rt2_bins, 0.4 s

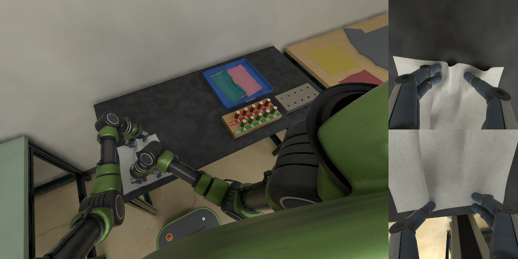R 389 64 27, 0 -3 -100, -2 -100 3, 68, tips 0 -43 146, 12 42 147, -12 42 147. L 595 53 17, 0 2 -100, -3 -100 -2, 41, tips 0 28 145, 12 -30 146, -12 -29 146. Base. Camera 93 -29 861, 45 -22 -86, -43 -90 0

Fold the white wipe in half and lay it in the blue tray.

0 128 128 128 128 128 128 117 128 128 128 128 128 128 128 128 128 128 128 128 128 128 128 243 128 121 127 128 135 127 128 135 127 128 128 128
